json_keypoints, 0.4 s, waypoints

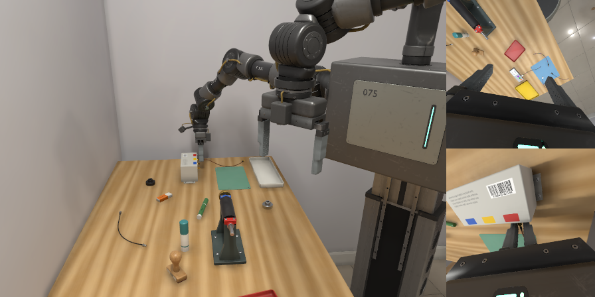R 47 -796 53, 19 23 -96, -62 -73 -30, 12. L 451 -74 386, 0 0 -100, 0 100 0, 110. Base. Camera 964 262 635, -66 -66 -36, -71 71 0
{"right": {"points": [23.8, -823.1, 167.3, 56.5, -784.2, 57.4, 36.6, -807.5, 47.9]}, "left": {"points": [451.6, -74.0, 506.4, 451.4, -9.0, 386.5, 451.4, -139.0, 386.4]}, "base": [0.0, 0.0, 0.000]}

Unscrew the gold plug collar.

{"right": {"points": [48.0, -794.0, 173.7, 56.1, -784.3, 53.7, 39.5, -803.8, 53.7]}, "left": {"points": [451.4, -73.3, 506.6, 451.2, -8.3, 386.6, 451.3, -138.3, 386.6]}, "base": [0.1, 0.0, 0.000]}
